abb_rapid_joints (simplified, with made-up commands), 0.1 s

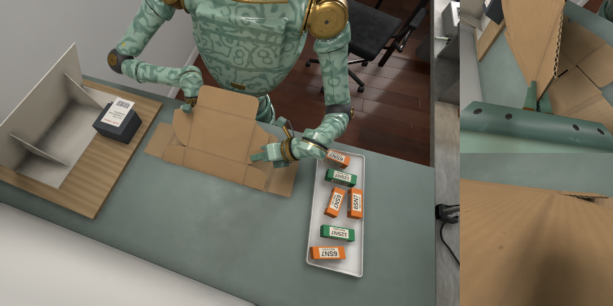R joints 52 40 -85 135 42 -96 96, 380 -73 19, 56 27 -79, 43 -90 -1, 69. L joints 27 27 -9 114 115 -120 -67, 439 155 99, 9 -71 -70, -53 56 -63, 3. Torso joints 323. Base. Camera 765 210 820, -40 -17 -90, -33 94 -4
T_ROB_R: MoveAbsJ [52.0,39.8,-84.9,135.1,42.5,-96.3,96.3], v10, fine, tool0;
T_ROB_R: g_MoveTo 69.2;
T_ROB_L: MoveAbsJ [26.6,27.2,-8.9,114.4,115.0,-119.6,-67.5], v10, fine, tool0;
T_ROB_L: g_MoveTo 2.5;
Set_torso [323.0];
Set_base [0.0,0.0,0.0];

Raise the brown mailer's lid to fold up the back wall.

T_ROB_R: MoveAbsJ [51.9,38.9,-85.2,133.7,42.9,-96.7,96.3], v60, fine, tool0;
T_ROB_R: g_MoveTo 70.0;
T_ROB_L: MoveAbsJ [29.9,27.6,-10.2,108.3,118.4,-115.8,-58.9], v300, fine, tool0;
T_ROB_L: g_MoveTo 3.0;
Set_base [0.0,-0.1,0.0];
